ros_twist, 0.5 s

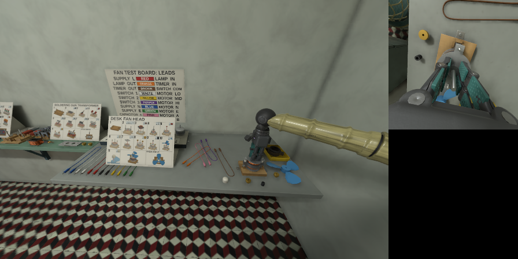R 719 -333 99, 0 0 -100, 100 -8 0, 21. Base. Camera 142 0 559, 89 1 -46, 1 -100 0

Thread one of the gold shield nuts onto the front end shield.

twist: {linear: {x: 0.001, y: 0.000, z: 0.003}, angular: {x: 0.00, y: 0.00, z: 0.00}}
gripper: {position: 0.038}
cmd_vel: {linear: {x: 0.000, y: 0.000}, angular: {z: 0.000}}
